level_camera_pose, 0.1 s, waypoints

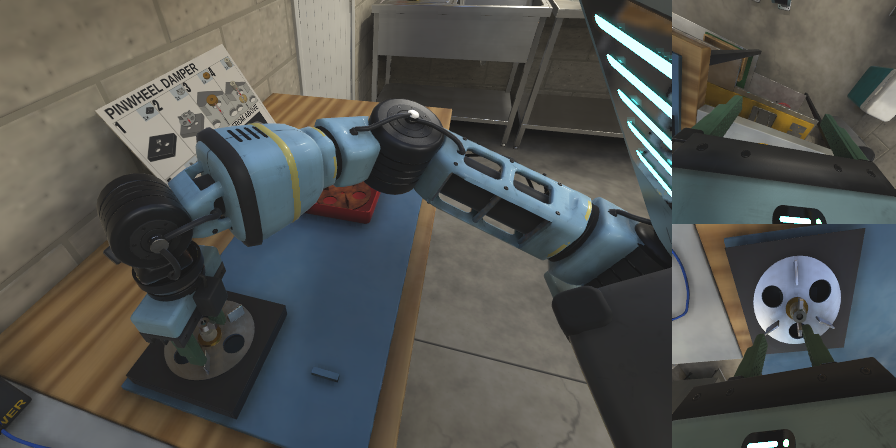R -190 419 251, 0 100 0, 18 0 98, 50. L -20 344 -126, 0 100 0, -10 0 -99, 110. Base. Camera 510, -3 67 75, 100 4 0
R452605313500600500518500598050 L495586218500600500490500401110 B500500500

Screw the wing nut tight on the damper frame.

R451605309500600500517500598050
